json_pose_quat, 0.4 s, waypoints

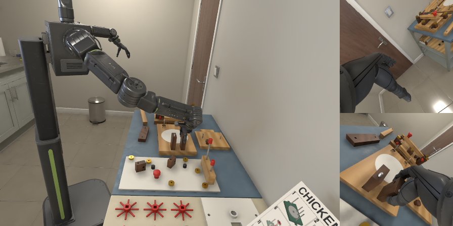R 483 -468 949, 1 -1 -100, 45 89 0, 39, tips 13 11 104, 21 63 105, 6 62 104, -9 36 47, -18 35 43. L 532 533 1203, 0 0 -100, -82 57 0, 81, tips 13 10 103, 18 -89 104, 3 -90 105, -11 -90 102, -24 -88 86. Base. Camera -93 -1118 1469, 54 74 -41, 83 -55 10
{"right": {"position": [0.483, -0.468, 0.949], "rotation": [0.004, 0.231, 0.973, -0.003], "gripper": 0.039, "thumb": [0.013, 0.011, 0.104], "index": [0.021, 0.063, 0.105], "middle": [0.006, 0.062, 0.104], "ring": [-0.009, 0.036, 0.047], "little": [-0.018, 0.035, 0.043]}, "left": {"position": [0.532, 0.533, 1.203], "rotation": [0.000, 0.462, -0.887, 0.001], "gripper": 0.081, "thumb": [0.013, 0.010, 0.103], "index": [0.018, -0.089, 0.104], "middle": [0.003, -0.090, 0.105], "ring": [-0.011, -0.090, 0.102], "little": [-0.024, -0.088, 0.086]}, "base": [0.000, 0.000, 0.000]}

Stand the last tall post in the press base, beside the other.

{"right": {"position": [0.483, -0.467, 0.948], "rotation": [0.006, 0.225, 0.974, -0.002], "gripper": 0.024, "thumb": [0.014, 0.027, 0.102], "index": [0.020, 0.054, 0.105], "middle": [0.005, 0.055, 0.102]}, "left": {"position": [0.532, 0.532, 1.203]}}
